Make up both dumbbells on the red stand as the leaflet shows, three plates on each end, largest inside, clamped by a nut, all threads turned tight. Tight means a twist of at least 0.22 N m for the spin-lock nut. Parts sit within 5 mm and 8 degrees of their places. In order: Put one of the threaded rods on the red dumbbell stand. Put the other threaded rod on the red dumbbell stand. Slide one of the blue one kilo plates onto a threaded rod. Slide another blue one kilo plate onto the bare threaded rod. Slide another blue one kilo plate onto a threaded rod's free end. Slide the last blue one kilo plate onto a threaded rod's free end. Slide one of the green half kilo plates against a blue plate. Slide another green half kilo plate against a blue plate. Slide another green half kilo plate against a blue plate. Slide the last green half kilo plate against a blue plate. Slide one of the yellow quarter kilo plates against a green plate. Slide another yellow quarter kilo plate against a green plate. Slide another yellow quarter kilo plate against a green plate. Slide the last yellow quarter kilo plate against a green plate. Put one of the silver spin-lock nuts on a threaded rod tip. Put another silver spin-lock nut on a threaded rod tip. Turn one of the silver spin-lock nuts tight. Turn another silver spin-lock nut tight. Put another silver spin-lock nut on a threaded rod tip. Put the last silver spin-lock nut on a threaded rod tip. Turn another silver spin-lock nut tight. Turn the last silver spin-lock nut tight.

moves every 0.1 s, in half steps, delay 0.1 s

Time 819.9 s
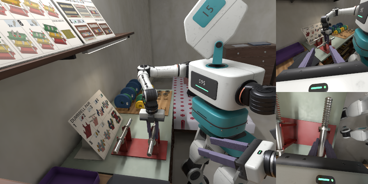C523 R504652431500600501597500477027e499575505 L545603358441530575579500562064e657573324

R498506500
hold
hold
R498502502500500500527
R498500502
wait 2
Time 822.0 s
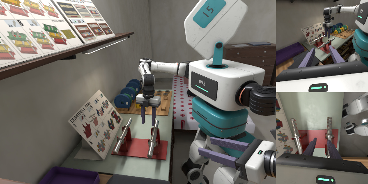C523 R497636447491600496590506456048e503568525 L545603358441530575579500562064e657574324

R464494593493534513500e548500591
R464494593493532513500
R462494591495532513500
R462494591495534511500
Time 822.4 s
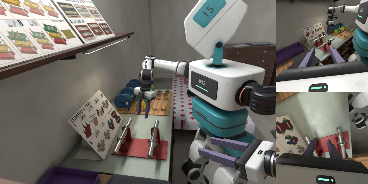C523 R489635468480598494575511434048e514569546 L545603358441530575579500562064e657573324

R464494593493534511500
R464492595493534513500
R464492595493534513500
R462494593493534513500
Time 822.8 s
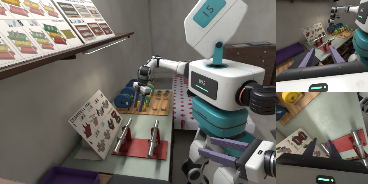C523 R481633488470595495554512417048e528573562 L545603358441530575579500562064e657573324

R462494593495534513500
R464492593495534513500
R464492595493534513500
R464492595493534513500
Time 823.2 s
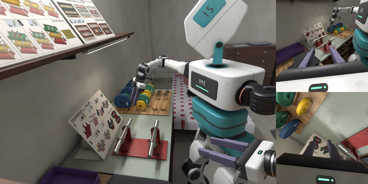C523 R472632509461592499529512405048e542577571 L545603358441530575579500562064e657573324

R464492595493534513500
R464492595493534513500
R464494595493534513500
R464494597493534513500
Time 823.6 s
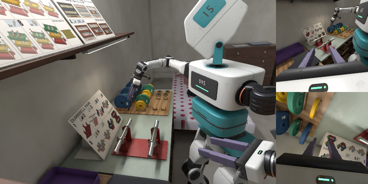C523 R465630527453588504506508401048e553579575 L545603358441530575579500562064e657573324

R464496593493534513500
R466506578495528511500
R468514558497520508500
R478514535499510506500
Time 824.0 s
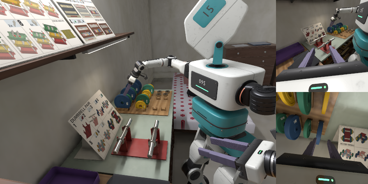C523 R457629548448584512480502402048e558579576 L545603358441530575579500562064e657573324

R489510513500504502500
R496504504
hold
hold
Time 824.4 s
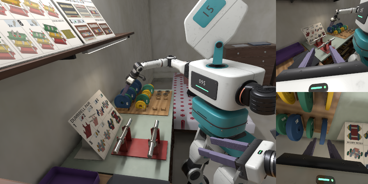C523 R453632555446583515473500404048e558579576 L545603358441530575579500562064e657573324

R490512501500500502500
R478528502
R470542505
R467546508
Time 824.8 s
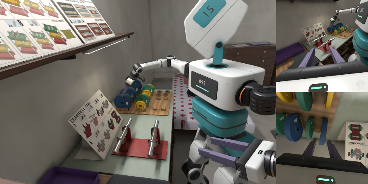C523 R451635555446583515473500404048e556579576 L545603358441530575579500562064e657573324

R475538509
R485524506
R494510503
hold
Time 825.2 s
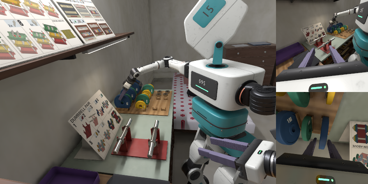C523 R445643556446583515473500404048e551579574 L545603358441530575579500562064e657573324

R500500500
R500500500500500502461
hold
hold
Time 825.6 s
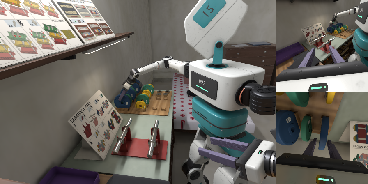C523 R445643556445582515473500404048e551579574 L545603358441530575579500562064e657573324

hold
hold
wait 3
R500480500
R500456498
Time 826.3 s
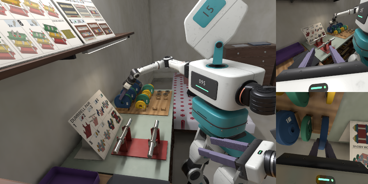C523 R445643556445582515473500404024e551579574 L545603358441530575579500562064e657573324

R497420488
R499394474
R500400446
R500418424
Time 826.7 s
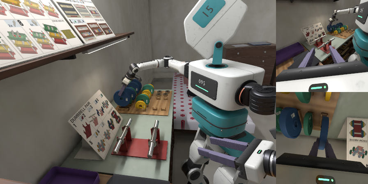C523 R445630554446583515473500404024e551579574 L545602358441530575579500562064e657573324

R498430410500498502500
R498430408
R501438403e449480472
R501446401e444476466
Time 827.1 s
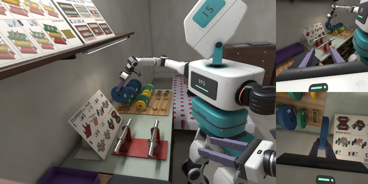C523 R445615537446583515473501404024e541576570 L545603358441530575579500562064e657573324

R500464395e441478460
R500480391e441484456
R502492393e440484448
R504494393500498500500e444482446
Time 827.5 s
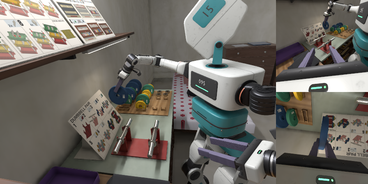C523 R445609517446583515473500404024e527572561 L545603358441530575579500562064e657573324

R504492393e445482440
R502492391498498502500e446484434
R502494393e450486429
R504494393e453486423
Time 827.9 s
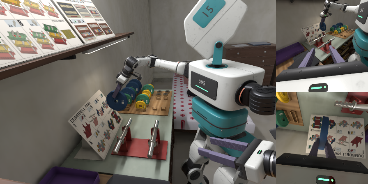C523 R446608493446583515474500403024e515568547 L545603358441530575579500562064e657573324

R504492393500498500500e456486414
R504492393e462488412
R502492393e467490407
R502494393e475488406
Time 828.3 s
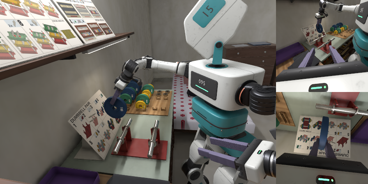C523 R446608467446583514475500403024e505566528 L545603358441530575579500562064e657573324

R504492393e481490403
R504492395e489490405
R502492393498496502500e495492402
R502494393e503492401
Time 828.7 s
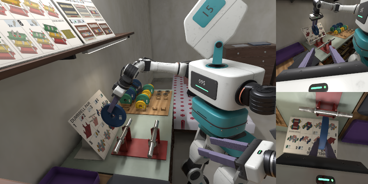C523 R446608443446583514475500403024e500564506 L545603358441530575579500562064e657573324

R504496393e511494396
R504498395e518498391
R502502395e526504390
R501508399e536504391
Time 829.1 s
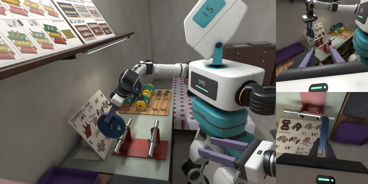C523 R447609419446583514476500403024e503563482 L545603358441530575579500562064e657573324

R503526421
R502548445500498502500
R499574472
R501590488
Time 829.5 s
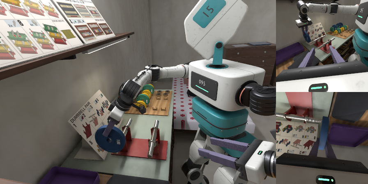C523 R447616401446583513476500403024e510567463 L545603358441530575579500562064e657573324

R502590496
R502576498
R502546500e502522498
R504518502e500508498
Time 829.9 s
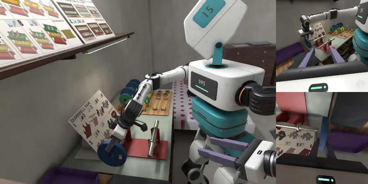C523 R447636399445583513477500403024e510578461 L545603358441530575579500562064e657573324

R504500500e500498500
Re500496500
hold
hold
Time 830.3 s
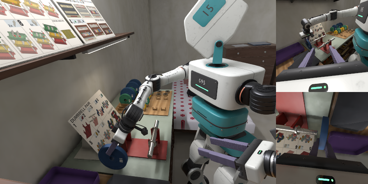C523 R447639399445583513477500403024e510580461 L545603358441530575579500562064e657572324

hold
hold
R502490502
hold
hold
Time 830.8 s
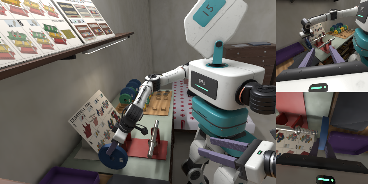C523 R447639399445583513477500403024e509579461 L545603358441530575579500562064e657572324

hold
R503494508
R506494517
R507494523
